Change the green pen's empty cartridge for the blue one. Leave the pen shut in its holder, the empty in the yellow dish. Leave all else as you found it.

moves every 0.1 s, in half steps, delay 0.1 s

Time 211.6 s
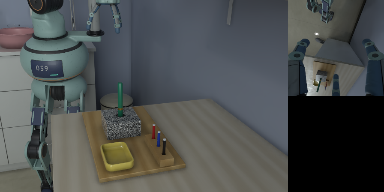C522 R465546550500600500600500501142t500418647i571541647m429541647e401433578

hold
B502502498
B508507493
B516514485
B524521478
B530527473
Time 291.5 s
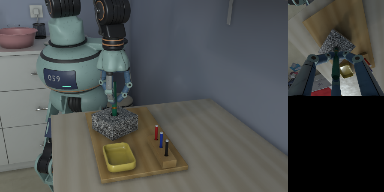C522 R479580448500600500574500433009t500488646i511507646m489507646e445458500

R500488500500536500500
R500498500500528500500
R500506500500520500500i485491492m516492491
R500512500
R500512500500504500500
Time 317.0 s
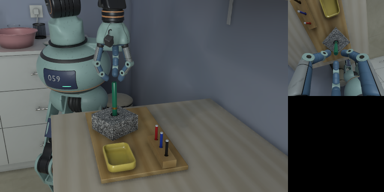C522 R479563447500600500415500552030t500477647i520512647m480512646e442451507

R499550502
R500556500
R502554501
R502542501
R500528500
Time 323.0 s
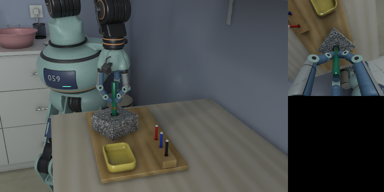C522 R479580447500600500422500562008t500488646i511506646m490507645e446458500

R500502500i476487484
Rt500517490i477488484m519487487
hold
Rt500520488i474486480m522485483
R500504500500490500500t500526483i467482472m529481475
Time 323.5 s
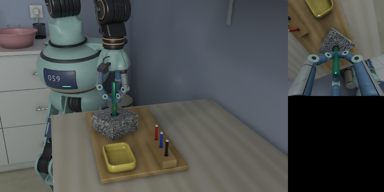C522 R479580448500600500425500567008t500488646i511506646m489506646e446458500

R500504500500480500500t500527482i466481471m530481474
R500506500500476500500m531481473
R500506500500476500500
R499506502502484501500i468480471m532483473
hold
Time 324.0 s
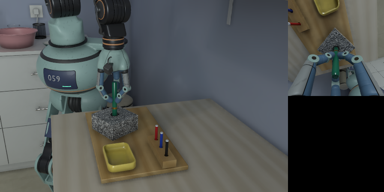C522 R479580447500600499416500554008t500488646i509507646m488504645e446458500

hold
R499510502t500527482i469479472m533484473
R499512502
R499516502
R499518502
R499518502i468479471
hold
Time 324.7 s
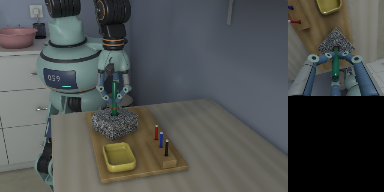C522 R479581447500600500414500552008t500488645i508507646m488505645e446459499

hold
R499520502
R499524502
R499526502
R499528502
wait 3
R499522502t500524484i471480474m531484476
R499518502t500523486i472481477m530485478
R499512502t500522486i474482478m528486479
R499508502t500521487i474482479m528487480
R499504502500500500500t500521488i475483480m527487481
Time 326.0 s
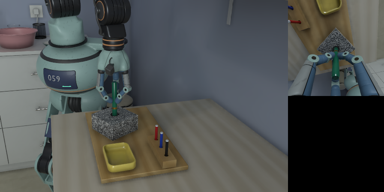C522 R479581447500600500414500552008t500488645i508508645m487505645e446459499

R501500503
R501500503t500521488i475483481m526487482
hold
hold
R499498502
R500496500
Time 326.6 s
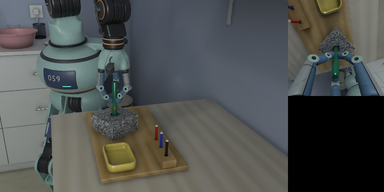C522 R479580447500600500414500552008t500488646i509507646m488505645e446458500

hold
Rt500518490i478486484m523489486
Rt500515492i482488487m518491489
Ri482488488
Rm519491489
hold
Rt500517491i479487485m522489486
R500504500t500520489i476485482m525488483
R498508499t500520488i476485481m525487482
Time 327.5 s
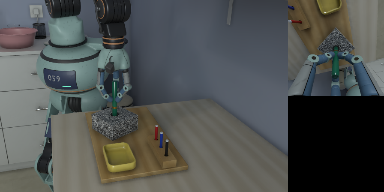C522 R479580447500600500414500552009t500488646i508508646m487505646e445458500

R498512499i476484481
R500516500t500522486i473482478m528485479
R500520500t500525484i471481474m531484475
R499522502t500527482i469479471m534483472
R497526501
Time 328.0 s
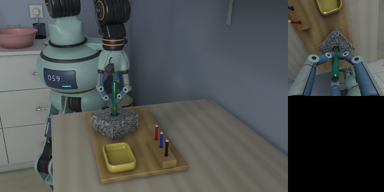C522 R479581447501600499414501552008t500489645i507508645m487504645e446459499

R497528501
R499526502
hold
hold
hold
R499522502t500523485i474479476m532486476
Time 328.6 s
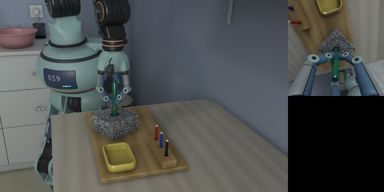C522 R479581447501600499414501552008t500489645i506509644m486503645e446459499

R499518502t500522487i476480479m530487479
R499514502t500520488i477481481m529488481
R499510502t500520489i478482482m528489482
Rt500519489i479483483m527489483
hold
Rt500519489i479483484m526490484
hold
R500512500502498501500i480484484
R500512500502484501500t500518490m525490484
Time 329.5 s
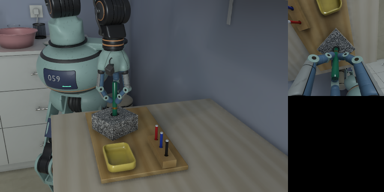C522 R479581447501600500414501551008t500489645i507509645m486503645e446459499

R500512500500470500500m525490485
R499512502500464500500
R499510502500466500500i482483485
R499510502502478501500
Ri483481486m527493485
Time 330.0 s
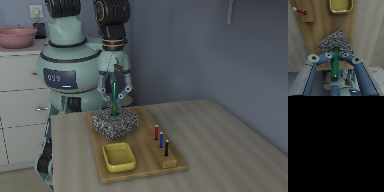C522 R480581447501600500404501528009t500489645i505511644m485501645e446459499

hold
hold
R497510501499512502500i484480485m527494485
R497512501499526502500
R499512502500532500500
R499510502502532501500
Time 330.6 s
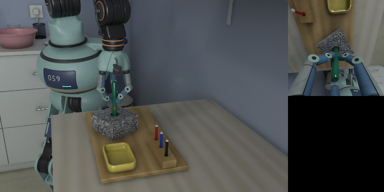C522 R479581447500600500406500535009t500489645i505510645m485502645e446459499

R499510502502532501500
R500512500500534500500
R500512500500534500500
R499510502501530503500
R499510502501518503500
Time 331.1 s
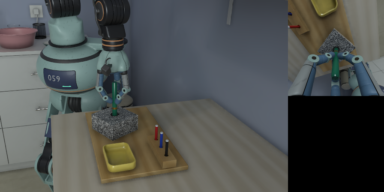C522 R479581447501600500422501562008t500488646i508507645m487505646e446459499

Ri478485484m523489485
R499510502500502500500
hold
Ri477486484m522488486
R500512500502498501500
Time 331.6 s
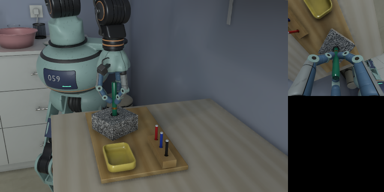C522 R479581447500600500427501568008t500488646i509507645m488506645e446459499

R500510500502484501500
R499510502500470500500i477486484m521487486
R499510502500464500500
R499510502500464500500
R499510502502464501500
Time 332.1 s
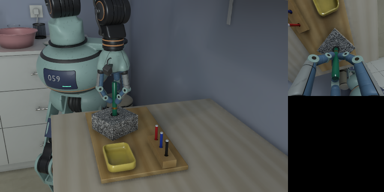C522 R479581447500600500416501554009t500488646i507509645m486503645e446459499

R499508502502464501500m524490486
R499508502500478500500
R499508502500492500500i482483486m526493485
hold
Ri483482486
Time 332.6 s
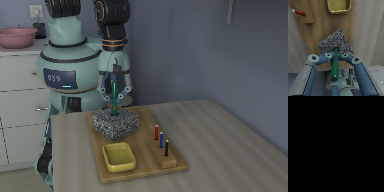C522 R479581447501600500406501533009t500488646i504510644m485501646e446459499

Rt500517491i485482487m525494487
Rt500514492i488484489m522496489
Rt500513494i490485492m520498491
Rt500511494i492486492m519499492
Rt500511495i492486493m517499493
Rt500510495i492487493m516499493
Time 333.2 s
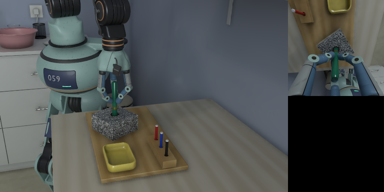C522 R479581447501600500406501533009t500488646i506510645m485503646e446459499

Ri492487494m515499494
Ri493487494
Rt500509495
Rt500509496i493487494m515500494
hold
R499510502500496500500m514499495
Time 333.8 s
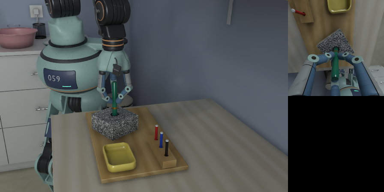C522 R479581447501600500406501533010t500488646i507509645m485503646e446459499

R499508502500482500500i493488495
R499508502501470503500
R500508500501464503500
R500508500500464500500i491491494m512497495
R500508500500478500500
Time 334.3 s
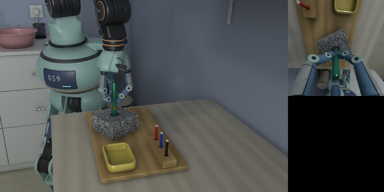C522 R479581447500600500401500515009t500487646i509507646m487505646e446459499

Ri489492493m510496495
hold
hold
Ri488493494m510495496
hold
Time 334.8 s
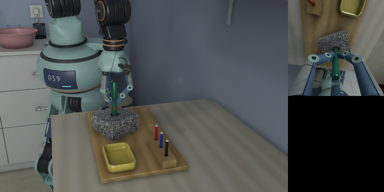C522 R480581447500600500400500505009t500488646i509507646m487505646e446459499

hold
R499508502500476500500i489493493m510494495
R499508502500452500500
R499508502502444501500
R499508502502448501500
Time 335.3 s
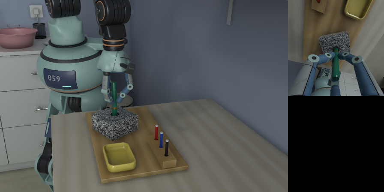C522 R480581447500600500401500488010t500488646i508509646m485504646e446459499

R499508502500468500500
R499506502500488500500t501508496i492490495m512498495
hold
hold
R499508502500466500500
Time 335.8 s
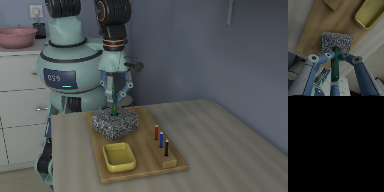C522 R480581447500600500407500464010t500488646i506510645m485502646e446459499

R499508502500430500500
R499506502500418500500t501508496i492488494m513499495
R499506502500416500500
R499506502500416500500m514501495
R499506502502416501500
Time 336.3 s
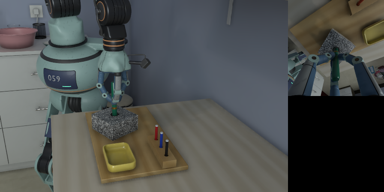C522 R480581447500600500441500419010t500488646i506510646m485501646e446459499

R499506502502416501500
R499506502500422500500i493487494m514502496
R499506502500450500500
hold
R500506500500496500500
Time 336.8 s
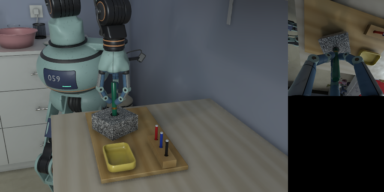C522 R480581448500600500504500400010t500488646i507510646m485502646e446459499

hold
R500506500500492500500i492487493m514503495
R500506500502456501500
R500506500502416501500
R498506499500400500500
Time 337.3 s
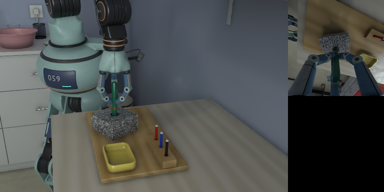C522 R480581448500600500519500402010t500488646i508509646m486503646e446459499

R498506499500396500500
R500506500500394500500
R500506500500394500500
R500504500500394500500t501508497i488490493m511501496
R500504500500396500500
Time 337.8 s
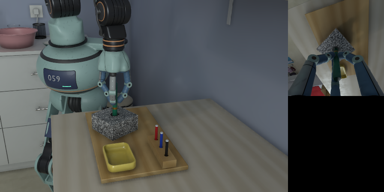C522 R480581448500600500592500460010t500488646i510508646m487504646e446459499

R498506499500394500500
R498506499500394500500
R500504500500394500500
R500504500500396500500
R500506500500396500500
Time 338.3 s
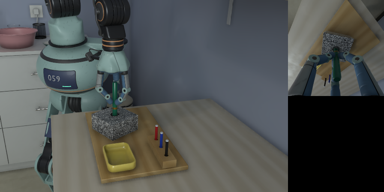C522 R479581447501600500584500554010t500489646i509509646m486504646e446459499

R499506502500396500500t501507496i488490492m511500496
R499504502500394500500
R500504500500402500500
R500504500500438500500t501507497i488490492
R499504502500478500500
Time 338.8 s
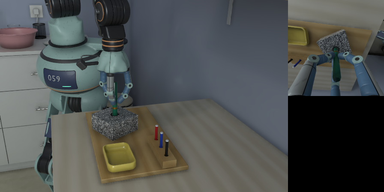C522 R479581447501600500504500600010t500488646i508509646m486504646e446459499

hold
hold
hold
R500502500t501505498i492492495m508499498
Rt500502499i497497498m503500499
Rt500499500i501501500m499501500
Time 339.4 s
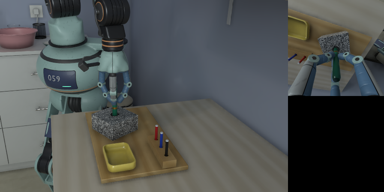C522 R479581447501600500494500600010t500488646i508510646m485504646e446459499

R499502502t500497500i503502500m498502500
R499500502499504502500t500495500i504502500m496503500
R502494501499538502500t500490500i510503500m494507500
R502488501500568500500t500492500i509501501m497505500
R502490501500550500500m499504500
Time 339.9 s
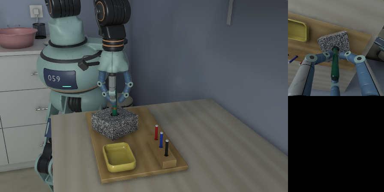C522 R479581448500600500507500600021t500482646i513512646m481507646e446459500

R500496500500520500500
Ri501499500
Ri501499500
hold
hold
R500500500500546500500
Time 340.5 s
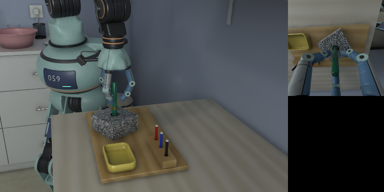C522 R479580448500600500529500596030t500477646i520511646m480511646e445458500

R500500500500592500500
R500500500500608500500
R500500500500610500500
R500500500500610500500
R500500500500610500500
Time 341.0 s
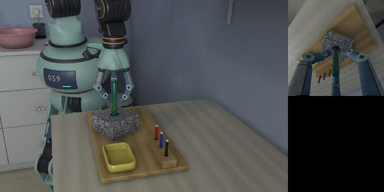C522 R479579448500600500587500550030t500477646i520511647m480511646e445458500

R500500500500612500500
R500500500500610500500
R500502500501610498500
R500502500501604498500
R500500500502564501500
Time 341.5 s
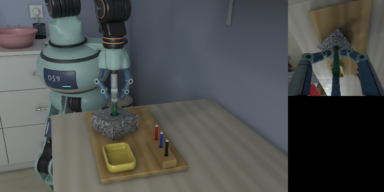C522 R479580448500600500586500450030t500477646i520511647m480511646e445458500

R500500500502524501500
R500500500500504500500
hold
hold
hold
R500500500500546500500
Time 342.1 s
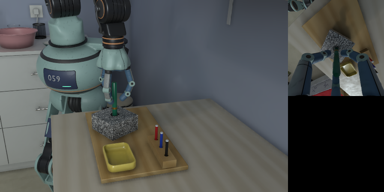C522 R479580448500600500568500427030t500477646i520511647m480511646e445458500

R500500500500592500500
R500500500500608500500
R500500500500610500500
R500500500500612500500
R500500500500610500500
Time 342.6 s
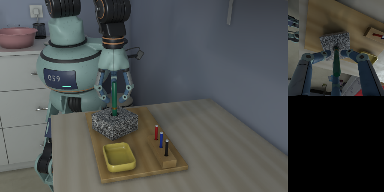C522 R479580448500600500500500400030t500477646i520511647m480511646e445458500

R500500500500612500500
R500500500500610500500
R500500500500612500500
R500500500500602500500
R500500500500564500500
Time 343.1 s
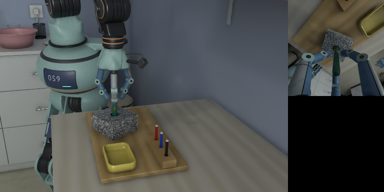C522 R479580448500600500413500451030t500477646i520511647m480511646e445458500

hold
hold
hold
hold
R500498500500534500500t500501500i498499499m502499499
R500498500500568500500t500505498i493496497m507497497
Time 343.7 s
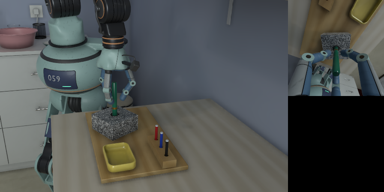C522 R479580448500600500403500477030t500477646i520511647m480511646e445458500

R500496500500578500500t500501500i498499500m502500500
R500496500500578500500t500503499i496498499m504498499
R502496501502580501500t500497501i503502501m497502501
R502498501502574501500t500501500i498499500m502499500
R500500500500546500500t500502501i498499501m501499501
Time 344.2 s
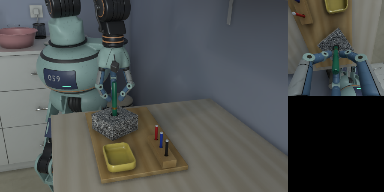C522 R479579448500600500411500545022t500480645i516509645m484509645e445458500

Rm502499501
R500502500t500503501i497498501m502499501
R500504500t500504500i497498500m503498500
R500504500t500505500i496498500m504498500
R500504500t500505500i496497500m504498500
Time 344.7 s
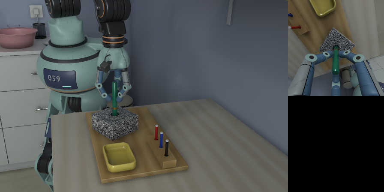C522 R480579448500600500422500562016t500483647i513508647m486508646e445458500

R500504500t500499500i500499500m504498500
R500504500t500502499i497498498m503498498
R500506500t500506497i492496495m506496496
R500506500t500510495i488494493m509494494
Rt500509496i489494494
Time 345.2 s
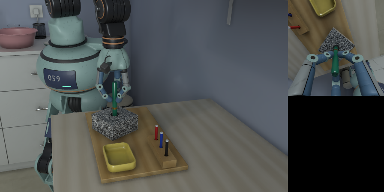C522 R479580448500600500422500562011t500485647i511506646m489507646e445458500

R500506500
hold
hold
R500504500500474500500
R500504500500448500500
R500504500500440500500
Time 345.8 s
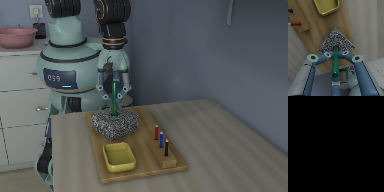C522 R479580447501600500414500551010t500486646i510507646m489506646e445458500

R499504502500438500500
R499504502500438500500i492492495m511497495
R500504500500442500500
R500504500500464500500
R500504500500486500500
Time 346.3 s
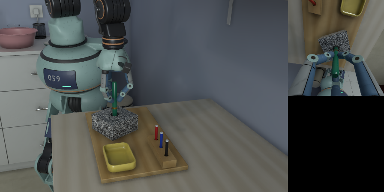C522 R479580447501600500400501501010t500486646i510507646m488506646e445458500

hold
hold
R501504503502454501500
R501504503502410501500
R500504500500394500500
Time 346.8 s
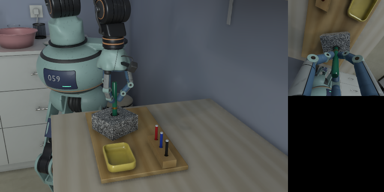C522 R479580448500600500403500475010t500486646i510507646m488506646e445458500

R500504500500390500500i493491495m511497495
R500504500500390500500
R500504500500392500500
R499504502500390500500
R499504502500390500500
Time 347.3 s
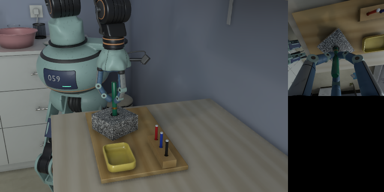C522 R479580447500600500470500405010t500487646i511506646m489507646e446458500

R500504500500392500500
R500504500500392500500
R500504500500390500500
R499504502502390501500
R499504502502390501500
